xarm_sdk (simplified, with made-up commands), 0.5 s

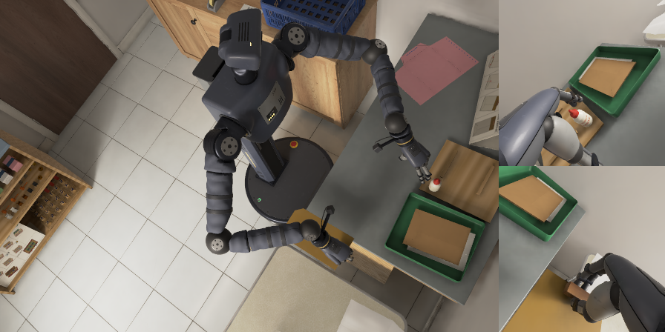R 534 -293 892, 0 0 -100, 100 -2 0, 15, tips 16 30 124, 24 60 125, 7 60 125, -10 43 56, -22 42 51. L 613 101 938, 7 -3 -100, -93 35 -8, 96, tips 15 12 123, 24 -106 124, 6 -106 125, -10 -41 66, -21 -40 59. Base. Camera 717 -478 2454, -40 18 -90, 81 53 -25
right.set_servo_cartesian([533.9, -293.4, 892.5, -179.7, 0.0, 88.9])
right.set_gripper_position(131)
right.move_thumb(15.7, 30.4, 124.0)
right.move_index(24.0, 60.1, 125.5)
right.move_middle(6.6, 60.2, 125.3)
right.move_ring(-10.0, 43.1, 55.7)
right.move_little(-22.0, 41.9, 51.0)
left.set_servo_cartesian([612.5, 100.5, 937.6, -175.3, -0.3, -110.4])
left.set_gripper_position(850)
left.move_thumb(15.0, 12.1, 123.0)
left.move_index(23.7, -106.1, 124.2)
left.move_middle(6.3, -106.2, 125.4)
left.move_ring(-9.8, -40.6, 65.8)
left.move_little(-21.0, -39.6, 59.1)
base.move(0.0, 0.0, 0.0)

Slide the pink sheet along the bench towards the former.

right.set_servo_cartesian([533.8, -293.5, 892.7, -179.7, 0.0, 88.9])
right.set_gripper_position(0)
right.move_thumb(18.1, 49.5, 117.9)
right.move_index(22.4, 50.9, 122.5)
right.move_middle(6.0, 52.2, 122.2)
right.move_ring(-10.1, 43.4, 55.5)
right.move_little(-21.3, 41.1, 50.9)
left.set_servo_cartesian([587.4, 216.8, 935.8, -176.2, -0.6, -110.9])
left.move_thumb(14.7, 12.1, 123.3)
left.move_index(23.7, -106.1, 124.4)
left.move_middle(6.3, -106.0, 125.1)
left.move_ring(-9.9, -40.6, 65.6)
left.move_little(-21.5, -39.5, 58.4)
